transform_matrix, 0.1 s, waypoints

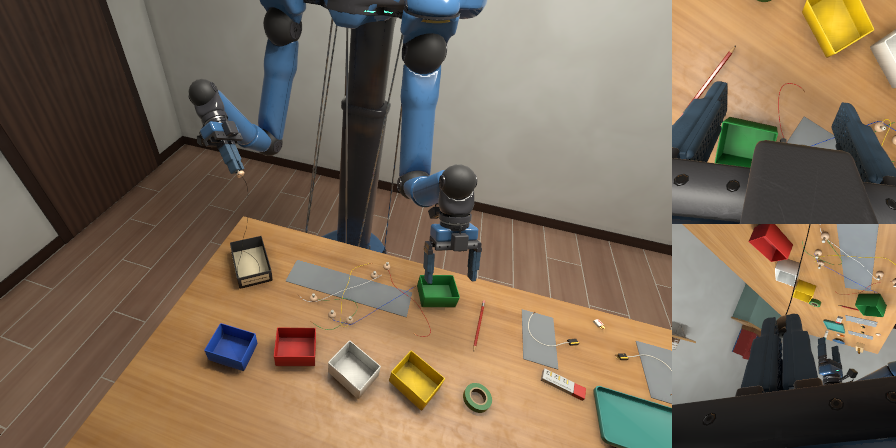R 478 -146 319, 44 67 -59, -87 15 -47, 7. L 505 457 222, 39 23 -89, 48 -88 -1, 94. Camera 1126 418 909, -67 -28 -69, -41 91 3
right matrix: 0.231 -0.868 0.440 0.478 -0.725 0.149 0.673 -0.146 -0.649 -0.475 -0.594 0.319; gripper: 0.007
left matrix: 0.784 0.481 0.393 0.505 0.424 -0.877 0.227 0.457 0.454 -0.011 -0.891 0.222; gripper: 0.094

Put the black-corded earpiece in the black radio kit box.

right matrix: 0.023 -0.917 0.398 0.496 -0.701 0.268 0.660 -0.124 -0.712 -0.294 -0.637 0.297; gripper: 0.005
left matrix: 0.787 0.475 0.394 0.505 0.421 -0.880 0.220 0.456 0.452 -0.007 -0.892 0.221
